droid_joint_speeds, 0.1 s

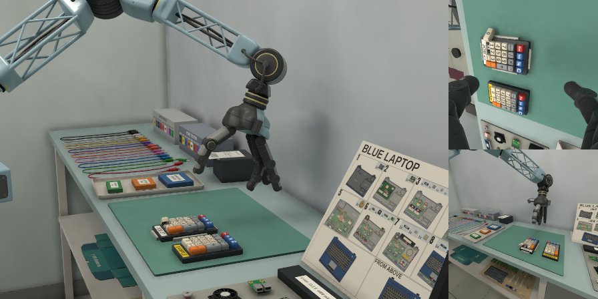R joints 5 49 -42 82 20 80 -36, 623 -364 142, -38 9 -92, 90 -21 -39, 123, tips 0 -76 177, 30 124 158, 0 70 178, -30 125 157. Torso joints 438. Camera -206 -1581 561, 54 81 -24, 83 -56 -1

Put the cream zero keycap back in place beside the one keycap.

[-0.07, -0.22, 0.02, 0.47, 0.12, -0.39, -0.02, 0.29, 0.000, 0.031, 0.003, 0.000, 0.000, 0.000, 0.000, -0.033, 0.000, 0.000, 0.000, 0.000, 0.000]
